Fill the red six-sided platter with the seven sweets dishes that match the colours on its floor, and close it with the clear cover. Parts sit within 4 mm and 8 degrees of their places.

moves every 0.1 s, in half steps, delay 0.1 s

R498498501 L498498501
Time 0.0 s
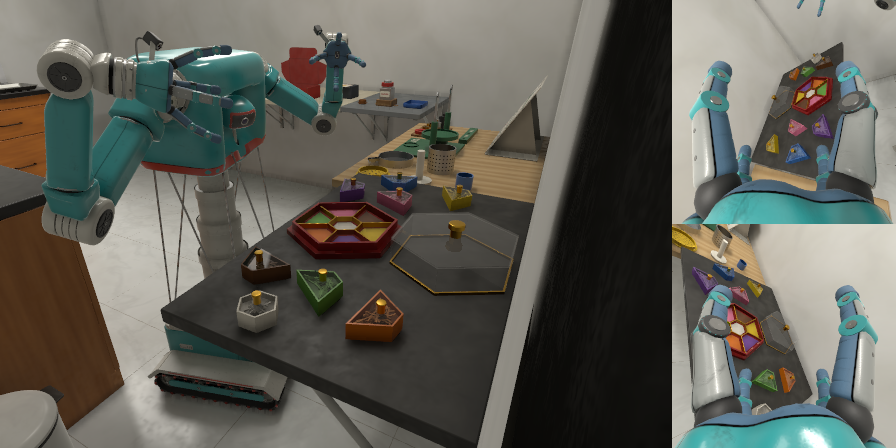C527 R454529421591523535536499407126t500427623i572500623m500572623r428500623e381582418 L504525554502519402400493496126t500573623i573500623m500427623r427500623e491582633

L500504500
L503512498
L506522494509496495500
L509530492523490487500
L509532492536482479500
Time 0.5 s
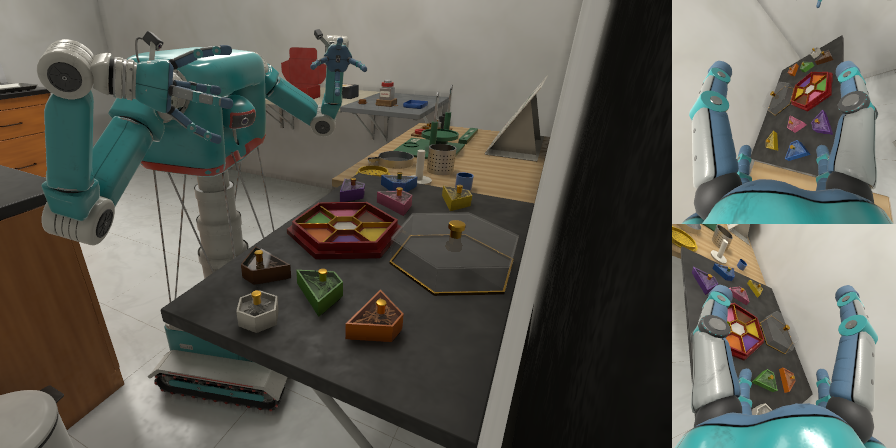C527 R454529422591523535536499407126t500427623i572500623m500572623r428500623e381582418 L505530553505523403400496494126t500573623i573500623m500427623r427500623e490583634

L508536491545478474500
L508536491549476469500e535438508
L508536491551474468500e536432495
L508534491549474469500e536432486
L507532492543476471500e530434485
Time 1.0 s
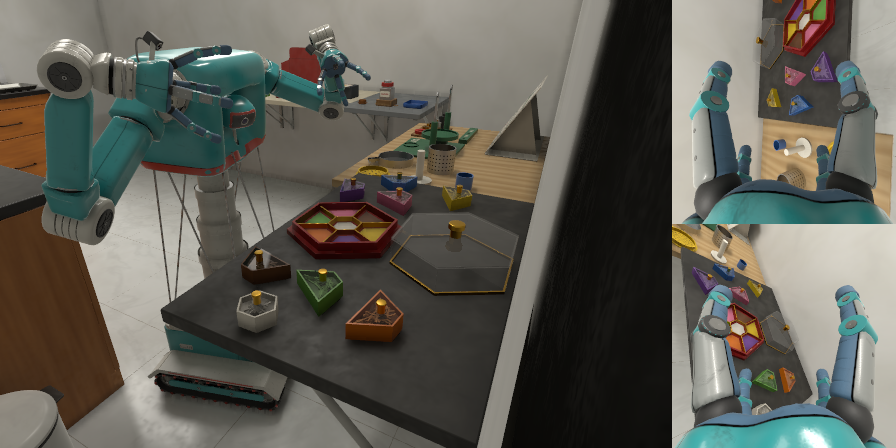C527 R454529422591523535536499407126t500427623i572500623m500572623r428500623e381582418 L509540551536556425407529477126t500573623i573500623m500427623r427500623e498569637

L505530493536480475500e526434492
L506526494527484480500e520436498
L507520496520488486500e513452499
L503514498513494490500e507468500
L501508497507498496500e504482502
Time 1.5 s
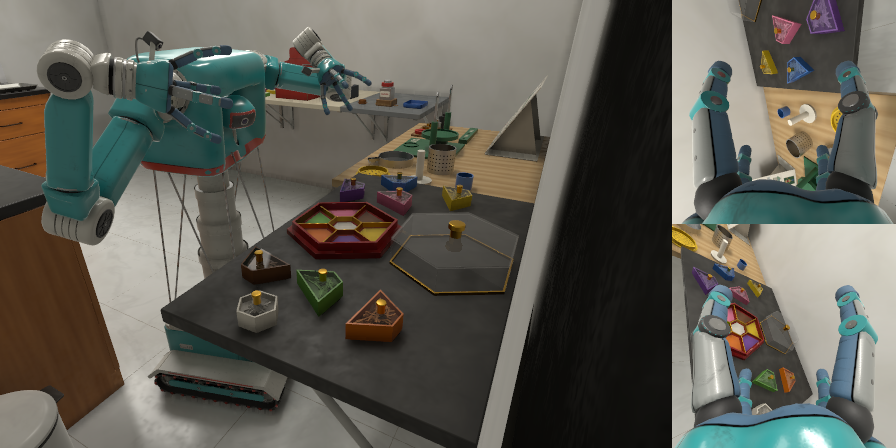C527 R454529422591523535536499407126t500427623i572500623m500572623r428500623e381582418 L511548550558564450419553474126t500573623i573500623m500427623r427500623e504552635

hold
L500498500500500500500
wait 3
L498496501
hold
L497496499
L497496499
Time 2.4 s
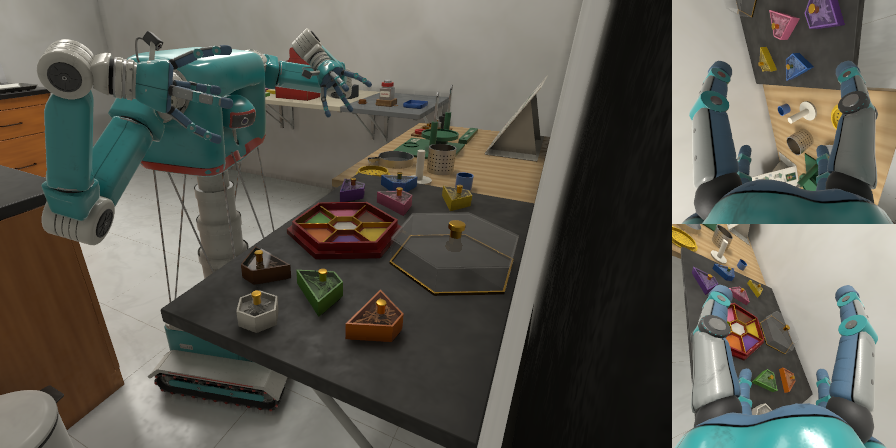C527 R454529422591523535537499407126t500427623i572500623m500572623r428500623e381582418 L512549550559564451420554475126t500573623i573500623m500427623r427500623e504550635

hold
hold
B500500499
B502500493
B506500482
B510500468
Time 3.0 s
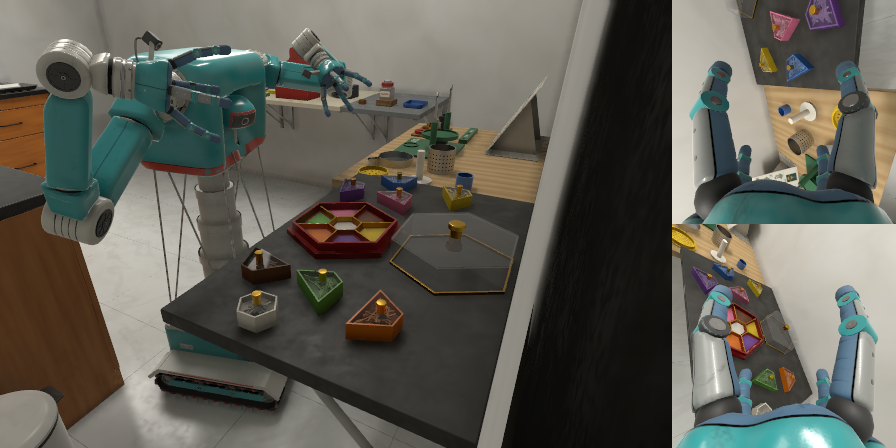C527 R453529421591523534536499407126t500427623i572500623m500572623r428500623e381582418 L512549549559564450420554476126t500573623i573500623m500427623r427500623e505550634

R499498498 L499498498 B513499456
R499498498 B517497446
B520496439
R499498498 L501498497 B522495436
B523493437
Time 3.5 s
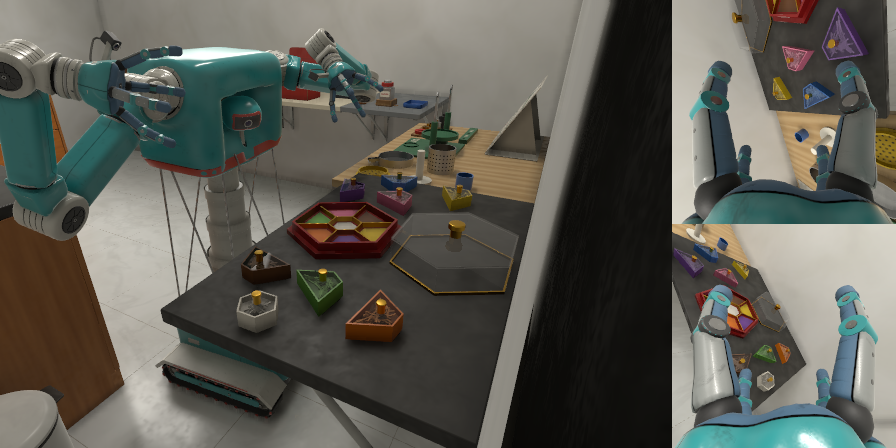C527 R434528412596523515516499401126t500427623i572500623m500572623r428500623e365582423 L518549525547564440416554493126t500573623i573500623m500427623r427500623e526550614

B524492439
B525490442
B524489444
B523487446
B521485453
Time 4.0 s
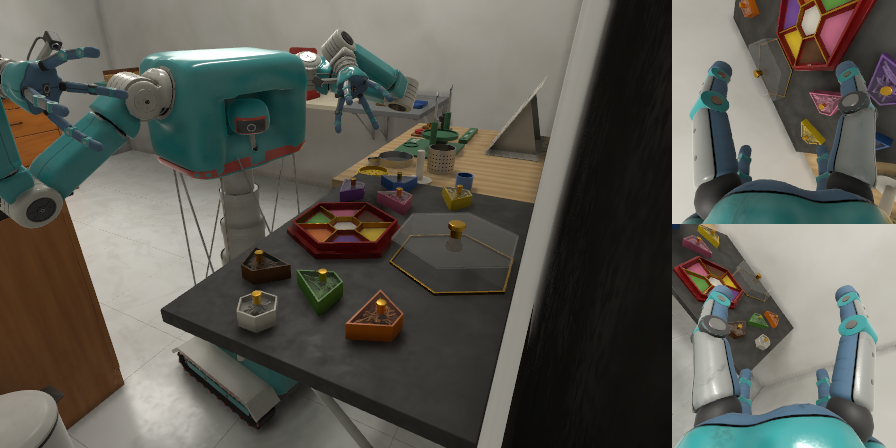C527 R406528407596523487487499401126t500427623i572500623m500572623r428500623e343581438 L519549491528564428418554517126t500573623i573500623m500427623r427500623e552550572

B519483461
B516482470
R500498500 B514480481
L499498503 B511479491
R500498500 B508478501
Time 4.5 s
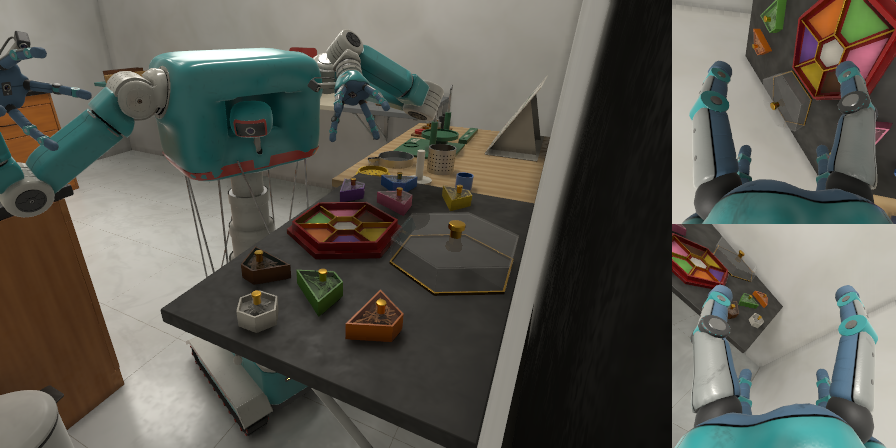C527 R388529408592523469468499405126t500427623i572500623m500572623r428500623e331581451 L515549469514564425422554532126t500573623i573500623m500427623r427500623e563550541

hold
R499496503 L499496503
hold
hold
hold
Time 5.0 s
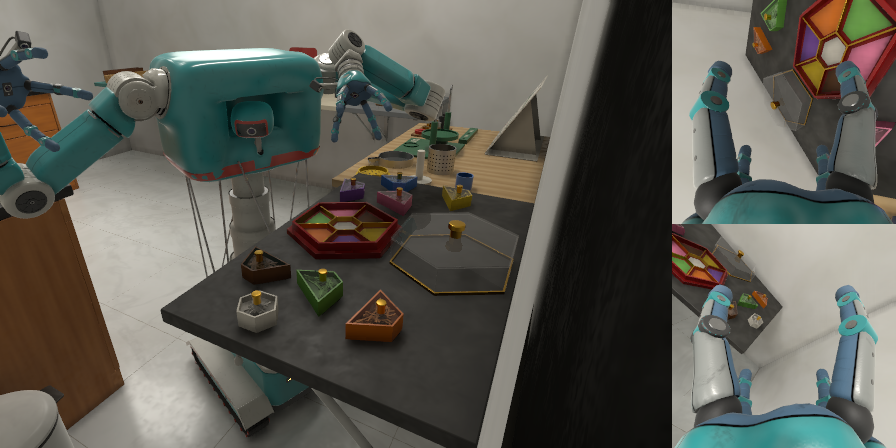C527 R390528407593523470470499405126t500427623i572500623m500572623r428500623e332581450 L516549470515564425422554531126t500573623i573500623m500427623r427500623e564550540

hold
R506502499t500507500i494500500m500494500r506500500 Lt500493500i493500500m500507500r507500500 B500500500
R514508496501500502500t500512500i488500500m500488500r512500500 Lt500488500i488500500m500512500r512500500
R526516492503500505500t500511500i489500500m500489500r511500500 Lt500489500i489500500m500512500r512500500
R544526479505500509500t500509499i490500499m500490499r510500499 Lt500491500i489500500m500511500r511500500
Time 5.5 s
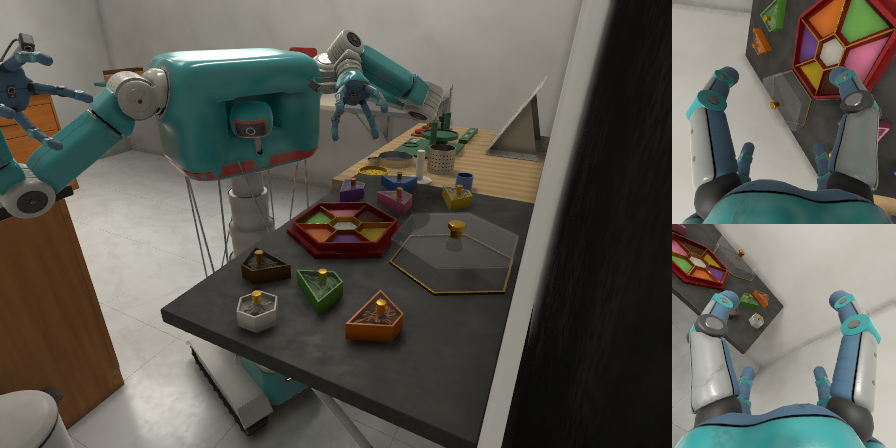C527 R392530407592524470470499405114t500436624i564500624m500564624r436500624e332582450 L515548471515564425422555531114t500564623i564500624m500436624r436500624e564550541

R562538471505500513500t500506500i490500500m500490500r510500500 Lt500494500i489500500m500511500r511500500
R570544473507502517500t500505500i489500500m500489500r511500500 Lt500495500i489500500m500511500r511500500
R576550472507504519500t500505500i488500500m500488500r512500500 Lt500495500i489500500m500511500r511500500
R579552468505504520500t500506500i489500500m500489500r511500500 Lt500494500i489500500m500511500r511500500
R579548468507504528500t500507500i489500500m500489500r511500500 Lt500492500i489500500m500511500r511500500
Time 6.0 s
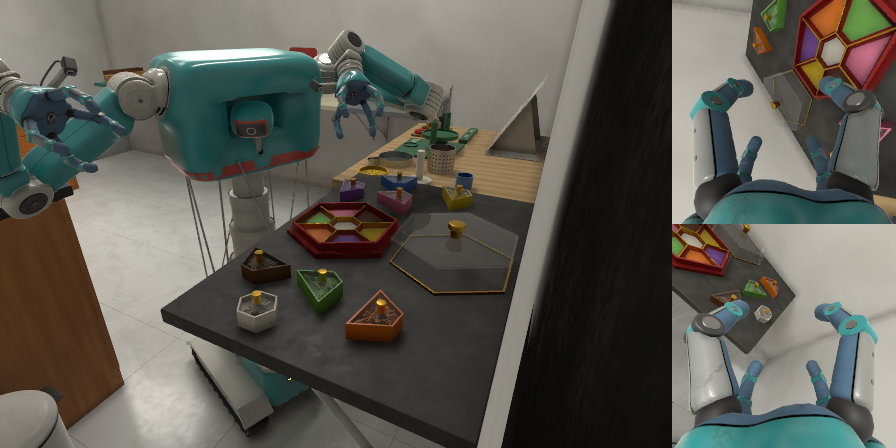C527 R411542399587539471468500405089t500446623i548500623m500548623r452500623e334580445 L516549470515564425422554531089t500554624i548500624m500452623r452500623e564550540

R575544470512506537500t500508500i488500500m500488500r512500500 Lt500492500i488500500m500512500r512500500
R574542471514506545500t500509500i488500500m500488500r512500500e522414427 Lt500491500i488500500m500512500r512500500
R572542472514506548500t500509500i488500500m500488500r512500500e538408422 Lt500492500i488500500m500512500r512500500
R569540472514506548500t500511500i487500500m500487500r513500500e557410423 Lt500489500i487500500m500513500r513500500
R566542471515506547500t500512500i487500500m500487500r513500500e578428427 Lt500488500i487500500m500512500r512500500
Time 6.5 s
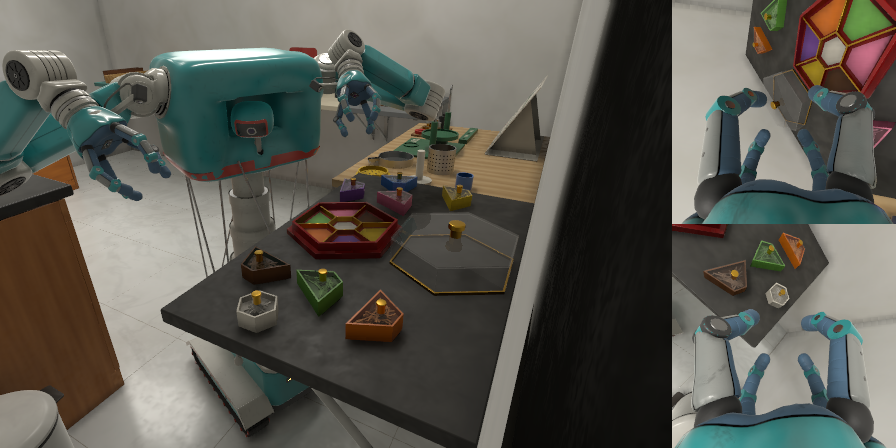C527 R431556390565572474465498406060t500459623i532500624m500532624r468500624e340561428 L516549470515564425422554531059t500541624i532500624m500469624r469500624e564550540

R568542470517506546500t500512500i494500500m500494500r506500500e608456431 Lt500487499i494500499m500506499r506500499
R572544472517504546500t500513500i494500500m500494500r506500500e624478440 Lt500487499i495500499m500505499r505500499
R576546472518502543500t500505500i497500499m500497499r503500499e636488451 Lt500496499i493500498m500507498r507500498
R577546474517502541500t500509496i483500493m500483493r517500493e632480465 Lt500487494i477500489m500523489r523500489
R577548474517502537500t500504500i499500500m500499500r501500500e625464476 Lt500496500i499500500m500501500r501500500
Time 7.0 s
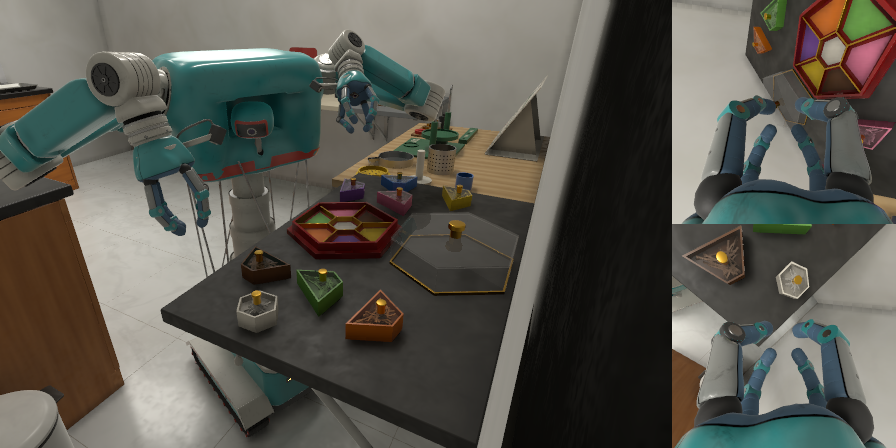C527 R450570382527595486462497407033t500475623i521500623m500521623r479500623e369550411 L516549470515564425422554531032t500526623i520500622m500480622r480500622e564550540

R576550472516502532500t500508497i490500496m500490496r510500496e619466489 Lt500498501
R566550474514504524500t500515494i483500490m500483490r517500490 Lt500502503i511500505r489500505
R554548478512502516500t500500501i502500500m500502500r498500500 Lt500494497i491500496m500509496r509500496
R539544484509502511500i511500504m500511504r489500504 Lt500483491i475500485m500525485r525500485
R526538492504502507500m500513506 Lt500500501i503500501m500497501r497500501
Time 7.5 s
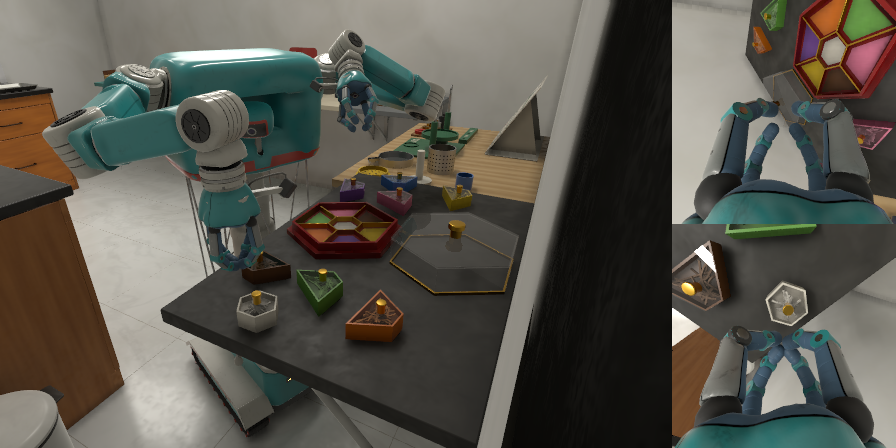C527 R467584376503600499461500408011t500485620i510500618m500510619r490500618e400544409 L516549470515564425422554531018t500518621i514500620m500486620r486500620e564550540

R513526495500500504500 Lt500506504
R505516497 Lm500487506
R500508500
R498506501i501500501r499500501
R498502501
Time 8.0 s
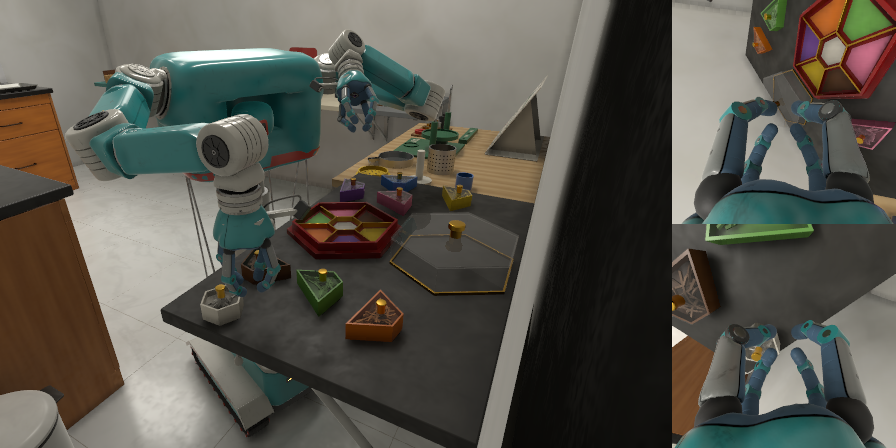C527 R470590375499600500461500408027t500480623i520500623m500521623r480500623e408545410 L516549470515564425422554531027t500520623i520500623m500480623r480500623e564550540

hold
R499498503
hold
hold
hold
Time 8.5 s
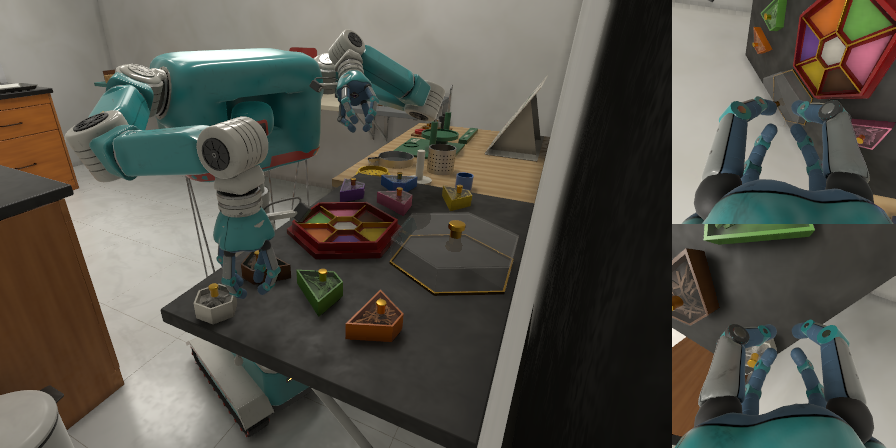C527 R470590375499600500461500408027t500480623i521500623m500521623r479500623e407546410 L516549470515564425422554531027t500520623i520500623m500480623r480500623e564550540

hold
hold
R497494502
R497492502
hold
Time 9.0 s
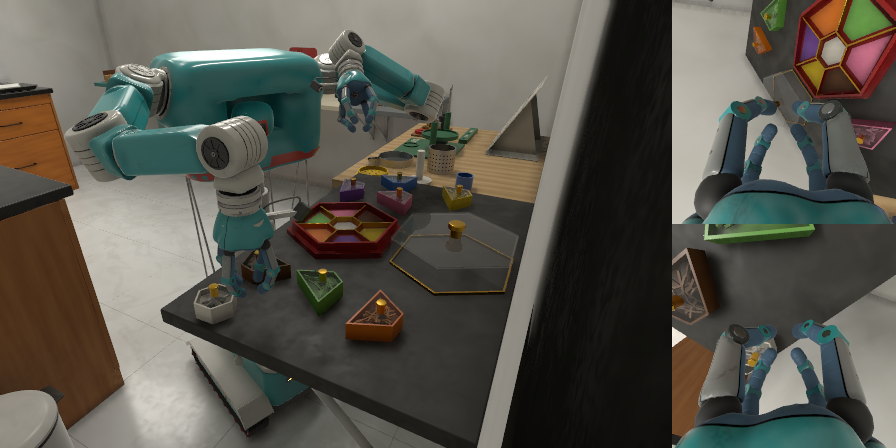C527 R470590375500600500461500408027t500480623i521500623m500521623r479500623e407546410 L516549470515564425422554531027t500520623i520500623m500480623r480500623e564550540

hold
hold
R489494504
R476492507
R455494514
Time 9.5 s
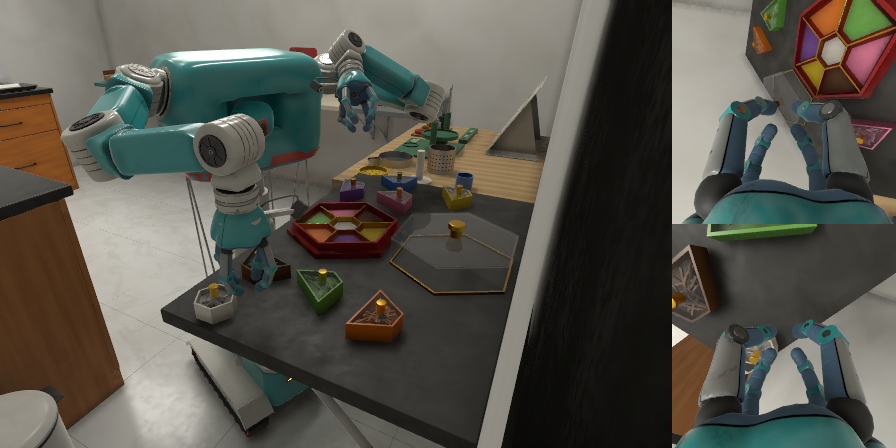C527 R468589375500600500461499408027t500480623i521500623m500521623r479500623e406546410 L516549470515564425422554531027t500520623i520500623m500480623r480500623e564550540

R439496519
R437496518
R443496517
R459498512
R474498508
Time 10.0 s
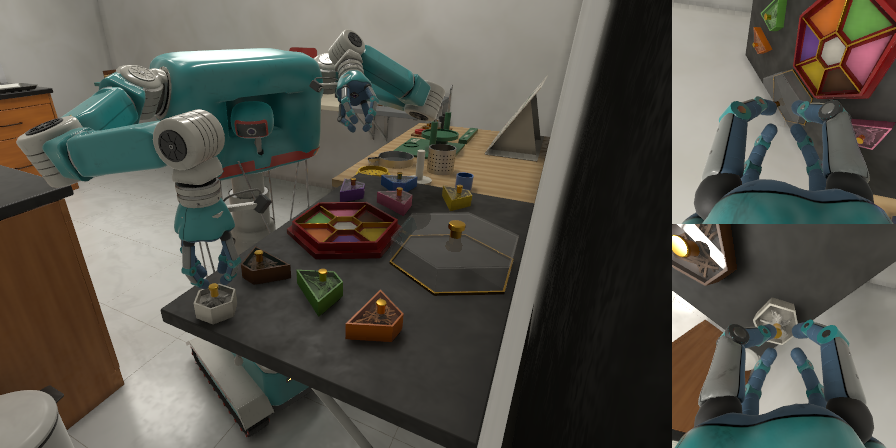C527 R454589379500600500461500408027t500480623i521500623m500521623r479500623e389547408 L516549470515564425422554531027t500520623i520500623m500480623r480500623e564550540

R489500504
R497500502
hold
R499500503
R498500501
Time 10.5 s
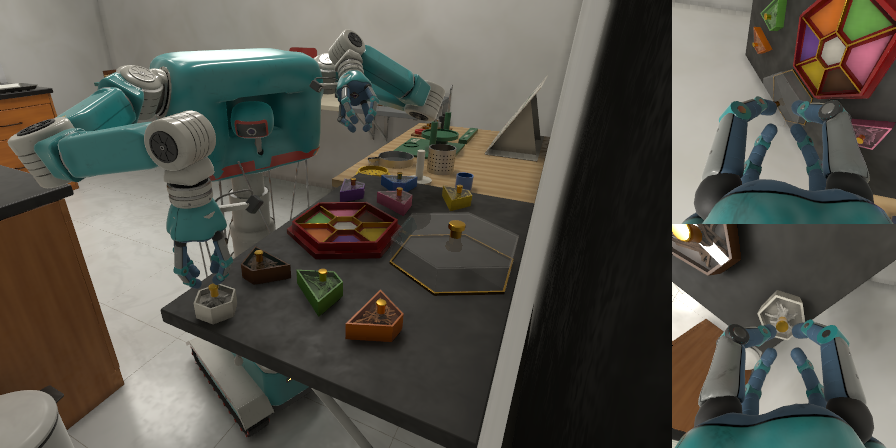C527 R452590380500600500461500408027t500480623i521500623m500521623r479500623e386548408 L516549470515564425422554531027t500520623i520500623m500480623r480500623e564550540

hold
hold
hold
R502502503
R503506505
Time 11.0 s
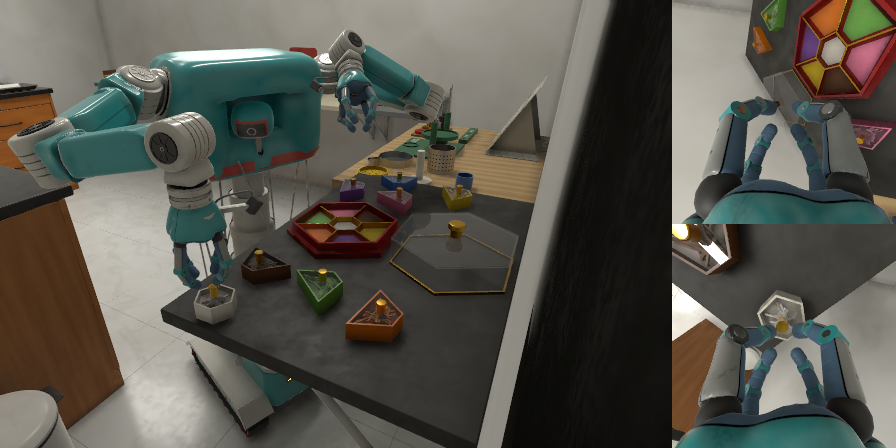C527 R452590380500600500461500408027t500480623i521500623m500521623r479500623e386548408 L516549470515564425422554531027t500520623i520500623m500480623r480500623e564550540

R504514507
R501518506
R500520504
R499520503t500504500i495500500m500495500r505500500
R500516500t500505500i494500500r506500500
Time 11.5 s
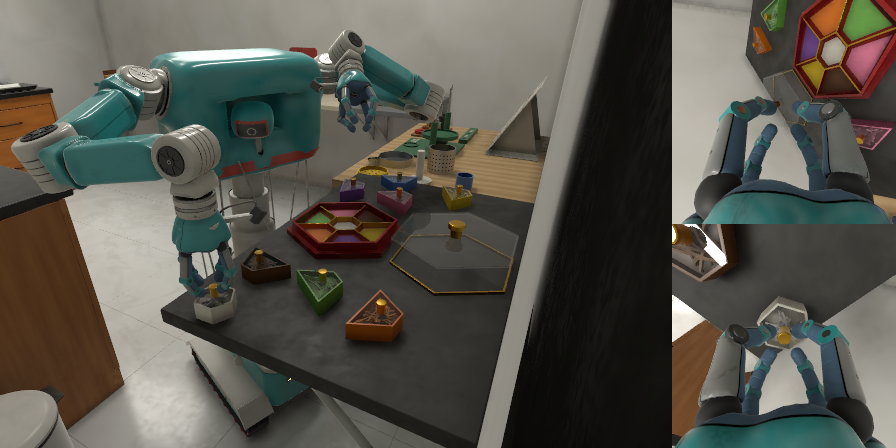C527 R452595381500600500461500408027t500480623i521500623m500521623r479500623e386550409 L516549470515564425422554531027t500520623i520500623m500480623r480500623e564550540

R498510501t500505500m500494500
Rt500505500i494500500m500494500r506500500
Rt500505500i494500500m500494500r506500500
Rt500505500i494500500m500494500r506500500
Rt500499500i499500499m500494499r506500499
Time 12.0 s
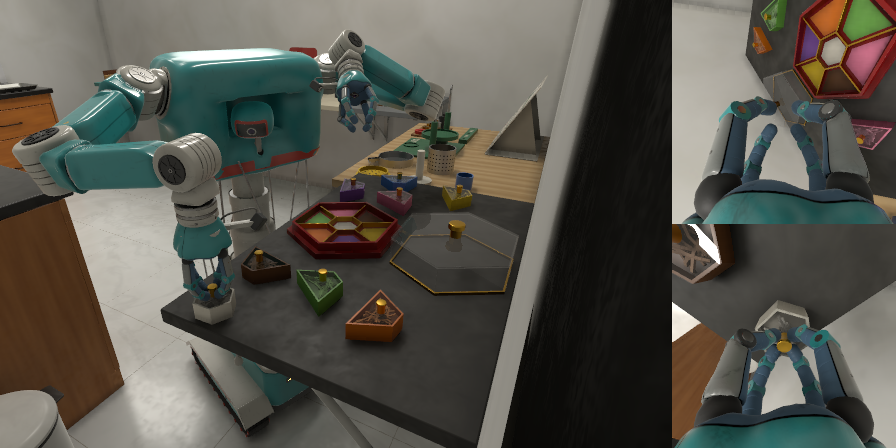C527 R452598381500600500461500408012t500487623i514500624m500512624r487500624e386551409 L516549470515564425422554531027t500520623i520500623m500480623r480500623e564550540

R500494500m500497500r506500500 L499498503
R500484500t500505498i493500497m500494497r505500497 L505504504499498503500
R499470503t500511496i485500493m500488493r512500493 L510510506498492508500
R502442508t500512494i482500491m500485490r515500490 L524522505497484518500
R511418515500496500500r514500491e506454494 L536532502494476526500
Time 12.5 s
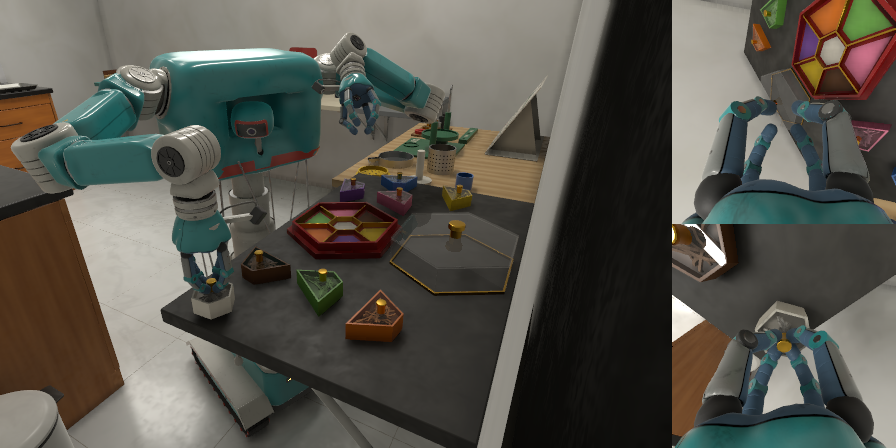C527 R452594381500600500461500408008t500488624i512500624m500509623r491500623e386550409 L518551470515564425419551527027t500520623i520500623m500480623r480500623e565551542

R530410536500490500500t500512493i481500489m500484490r515500490e517436493 L546542508492466539500
R549420562500486500500t500513493i479500488m500483490r517500490e529430495 L547546517493458548500
R564450583500484500500t500514492i477500486m500481488r518500488e541454499 L541544527504456551500
R576476595500482500500e558480504 L533538534517456550500
R580494599500480500500e567484508 L525536536529456546500e507494517
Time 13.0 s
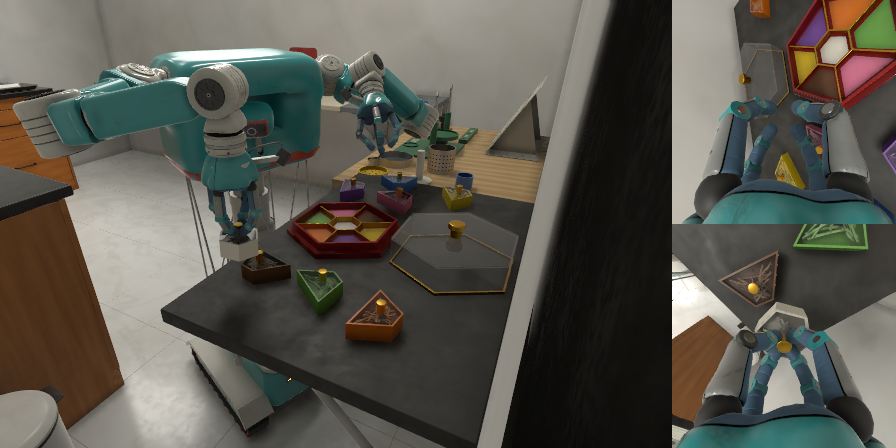C527 R465576396500600500472500404007t500488623i512500623m500509623r491500623e392536407 L530563475514570429401514494027t500520623i520500623m500480623r480500623e565566555

R579498597500478500500r518500489e571488512 L523534535536456542500e522456515
R578496598502478499500t500511495i483500491m500487493r512500493e576496516 L522530531540456537500e525440511
R579496600502478499500 L523530524542454533500e523434503
R580498599500478500500 L527534519544454528500e517434497
R578498598500480500500t500511494 L528536516545454525500e512438493
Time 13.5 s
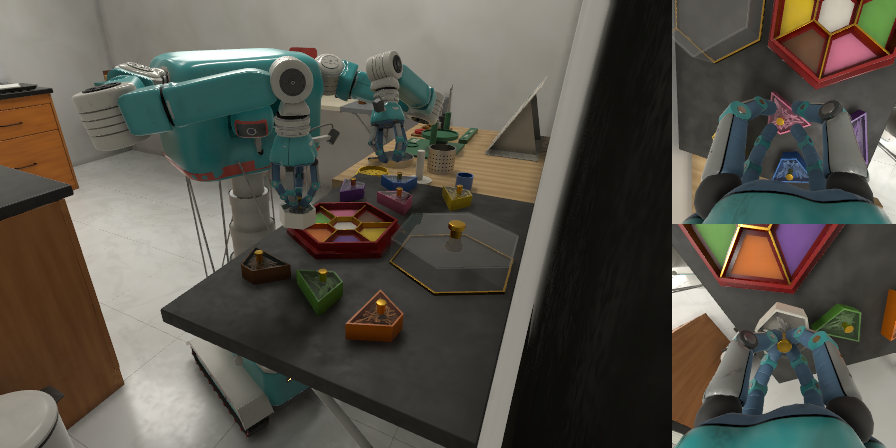C527 R486576423500600500492500400007t500488624i512500624m500509623r491500623e413534411 L536573483508592463412488453027t500520623i520500623m500480623r480500623e569557558

R576496595502482499500r512501493 L525534516542458520500e507446489
R569500587500486500500 L522534515538464513500e503468485
R558506573499490498500 L520536511530470508500e499484487
R544510556499494498500 L515534510521478504500e499486491
R525512536i482501490r512501494 L507524508510490501500
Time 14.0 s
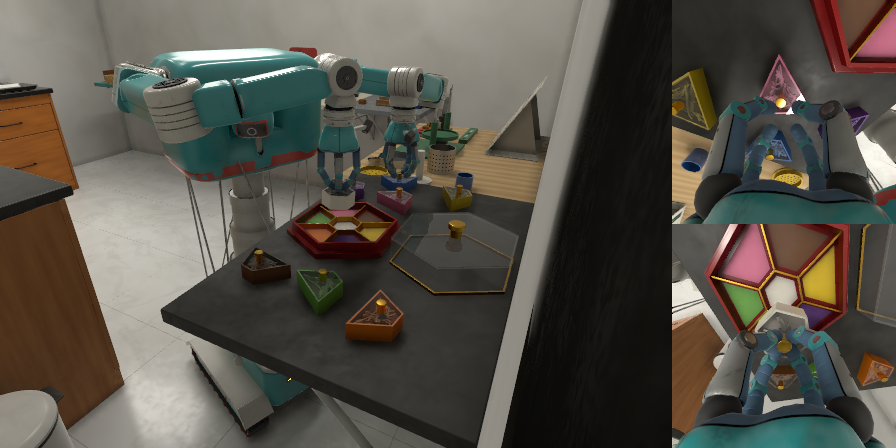C527 R505577445500600500505500400007t500488623i512500624m500509623r491500623e435533422 L543584487501600497436498424027t500520623i520500623m500480623r480500623e571545555

R511514519 L502516503503498501500
R504508507 L501510502
R501504502 L498506501
R498502501
R498500501i482501490m499487493r512501493 L498500501
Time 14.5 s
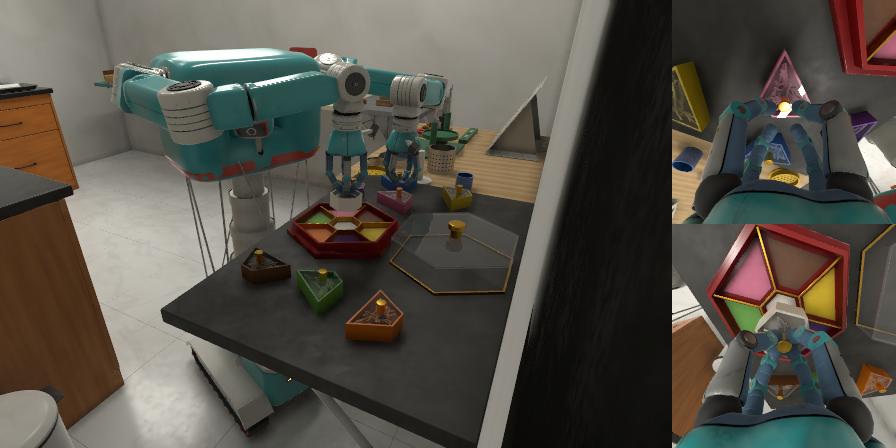C527 R508580449500600500506500400007t500488623i512500624m500509623r491500623e439535426 L544588488500600500437500422027t500520623i520500623m500480623r480500623e571545555

Ri482501490m499487493r512501494
Ri482501490m499487493r512501494
Ri482501490m499487493r512502494
Ri482502489m499487492r512502493
R498498501i482502489m499487492r512502493
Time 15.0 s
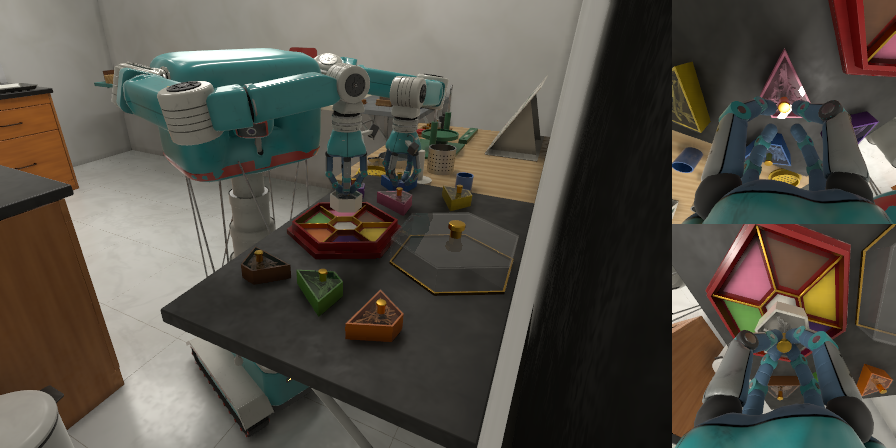C527 R508580449500600500506500400007t500488623i512500624m500509623r491500623e439535426 L544589488500600500437500422027t500520623i520500623m500480623r480500623e571546555

R498506504502500496500i482502489m499487492r512502493 L502500499
R494514506504498495500t500512493i482502489m499487493r511502493 L502504496
R495520503502498496500i482502489m498487493r511502493 L501510495
R498526504501500497500i482502490m498487494r511502494 L501516497
R498528504i482502490m498487493r511502494 L500518500
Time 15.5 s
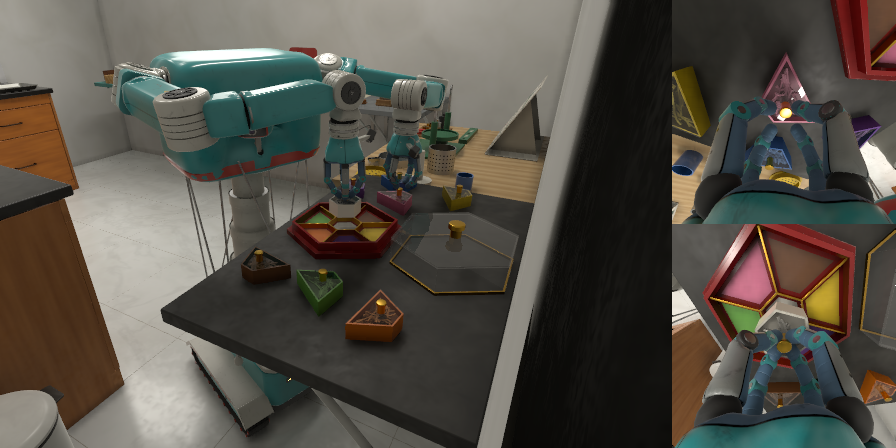C527 R507584449503600502507502400007t500488623i512500623m500509623r491500623e437538424 L544591487500600500437500422027t500520623i520500623m500480623r480500623e570546554

R498526501i482502490m498487493r512502494 L500516500t500496500i497500500m500504500r503500500
R498526501i481502489m498486492r512502493 L500512500t500495500i496500500m500505500r504500500
R499524503i481502489m498486492r512502493 L498506501t500495500i496500500m500505500r504500500
R499518503i481502488m498486491r512502493 L498502501t500495500i495500500m500505500r504500500
R498514501i481502489m498486492r512502494 Lt500495500i496500500m500505500r505500500
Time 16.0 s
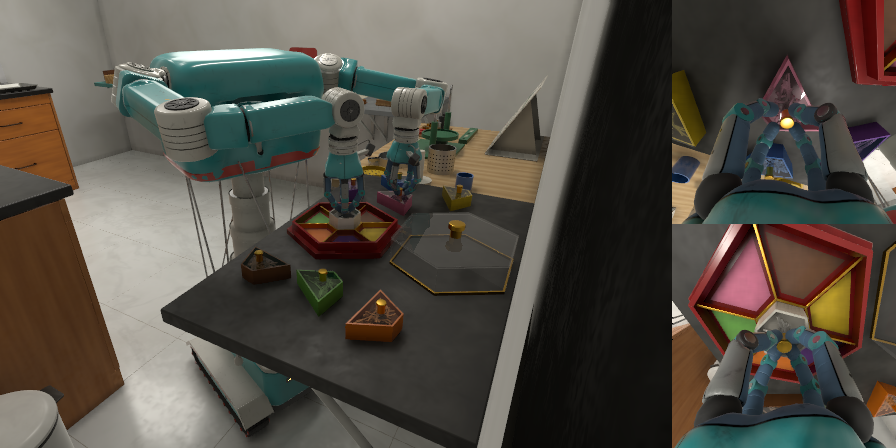C527 R507592450503600502507502400007t500488623i512500624m500509623r491500623e437542424 L545595486500600500437500422018t500516623i517500623m500484623r483500623e570548555

Ri481502489m498486492r512502494 Lt500495500i495500500m500505500
R498500501i481502489m498486492r512502494 Lt500495500i495500500m500506500r505500500
Rt499513493i480502488m498485492r513502493 Lt500500499i495500500m500501500r500500499
Ri480502488m498485492r513502493 Li495500500r500500499
Rt500510495i484502492m498489494r510502495 L498496501t500494497i495500497m500508496r507500497
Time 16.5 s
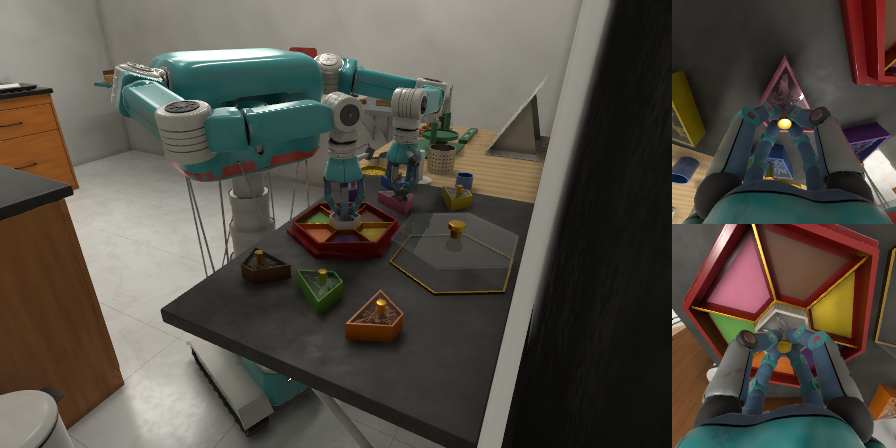C527 R507594450503600502507502400007t500488623i512500623m500509623r491500623e437543424 L545595486500600500437500422012t500512624i511500624m500487624r485500624e570549555

Rt500503498i494501497m499496498r503501498 L498490501t500488495i489500493m500515492r515500493
R500496500t500499500i501500500m500501500r499500500 L498484501t500484493i483500489m500521488r521500489
Rt500498500i502500500m500502500r498500500 L499480503t500486492i483500489m500522487r521500488
R498494501t500497500i503500500m500503500r497500500 L498478501r520500489
R498482501t500496500i504500500m500504500r496500500 L497466499500506500500
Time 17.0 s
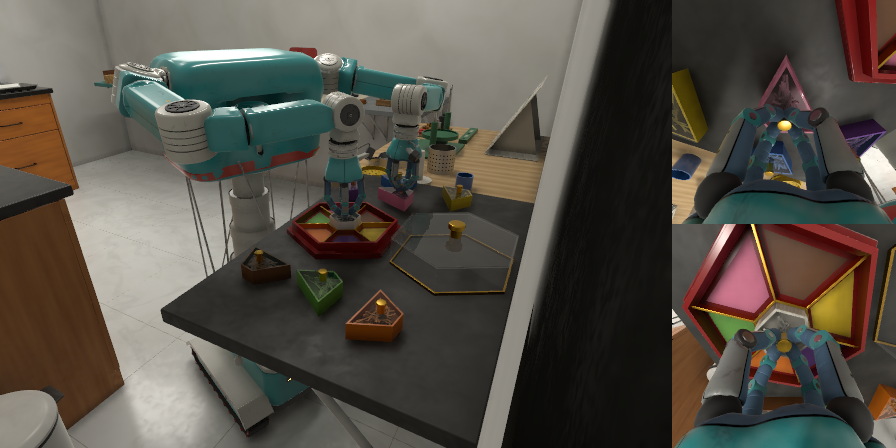C527 R507593450503600502507502400011t500486624i514500624m500511624r489500623e437543424 L545592487500600500437500422007t500509623i509500622m500489623r488500623e570547555

R498468501499500498500t500492500i508500499m500510500r490500500 L496454498500514500500
R495444499497500490500i506500499 L494450497500524500500
R486424492493500481500t500497500i504500500m500506500 L490452494500534500500
R467422471485500467500i501500500m500503500r497500500 L483452491498546501500e498464485
R447434452479502456500 L478454490498556501500e497456483
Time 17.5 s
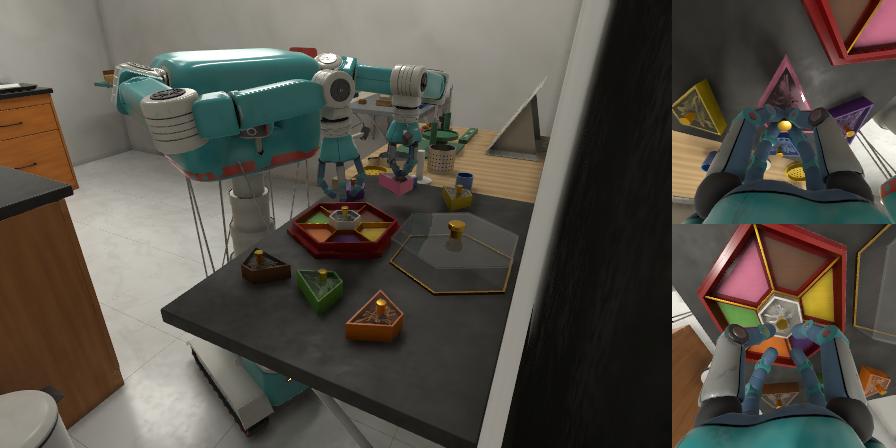C527 R505580448513599498507497400028t500479624i521500623m500520623r480500623e433538421 L543581485500600500422500438007t500509623i509500622m500489623r488500623e570542552

R425462435475502457500 L468460484500568500500e492466470
R416486422474502467500 L459468477498580501500
R413498417478500485500 L454478473498586501500e485474462
R413496417484500505500 L454484473498588501500e482468462
R414496416501502525500e424482493 L453490474498590501500e480486458
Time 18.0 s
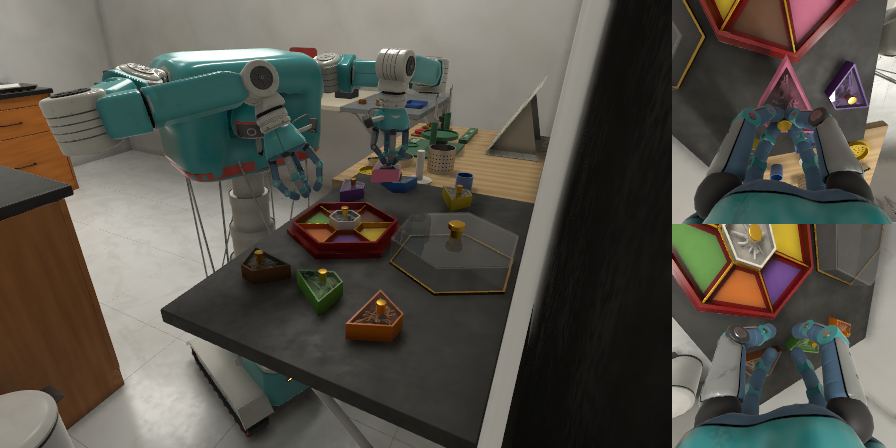C527 R485573427540589478503475403028t500479624i521500623m500521623r479500623e401535408 L533573479500600500400500503007t500509623i509500622m500489623r488500623e568533544

R421502419513502539500e454488496 L452496472498588501500
R437524430522500543500e478498499 L451498471498588501500
R452546449528498541500 L449498472498588501500t500487493m499521487r520500488
R470556469525500532500 L448496470497584499500m499521487
R488558486519500521500 L448502470498574501500m499521487
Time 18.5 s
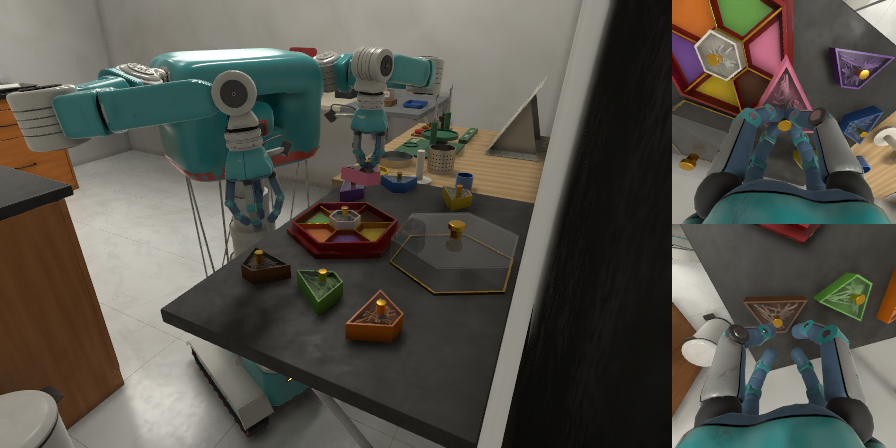C527 R467581409507600494508493401028t500479624i521500623m500521623r479500623e390533407 L520572471500600500435500576007t500509623i509500622m500489623r488500623e561532532

R495544496510500510500 L449506472498558501500m499521487
R498526501 L455508475498540501500m498521487
R498512501498500501500 L468510484500522500500m498521487
R498504501 L482512492m498521487
R501502502500500500500 L495510499m498521487
